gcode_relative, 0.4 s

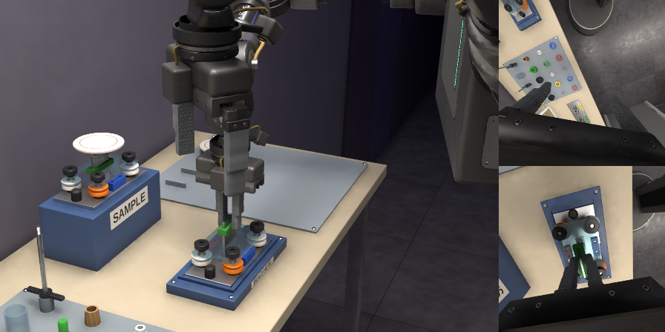R 473 -78 94, 0 0 -100, -96 27 0, 16. L 419 360 400, 0 0 -100, -61 79 0, 110. Camera 267 1093 728, 13 -90 -41, -99 -15 1

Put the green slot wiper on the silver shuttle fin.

T1 G91 G1 X0.4 Y-0.3 Z-9.4 A0.0 B0.0 C0.0 S8.3
